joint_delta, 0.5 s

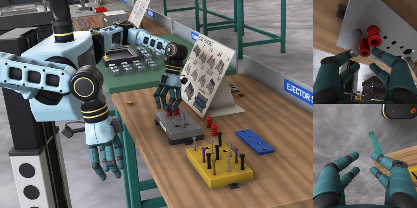R joints 50 136 -54 134 -66 68 93, 270 -451 1020, 14 0 -99, 0 100 0, 22, tips 19 -19 131, 19 19 131, -19 19 131, -19 -20 131. L joints 85 81 -96 123 -76 81 0, 329 261 909, -23 -27 -93, 77 -64 0, 25, tips 19 21 131, 19 -21 131, -19 -18 130, -19 18 130. Torso joints 686. Base. Camera 521 -1387 1521, -13 93 -34, 99 11 -8

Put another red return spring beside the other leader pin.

R497497495500495495502500t500500500i500500500m500500500r500500500 L546412516433543557480505t500503500i500497500m500495501r500505501 T503
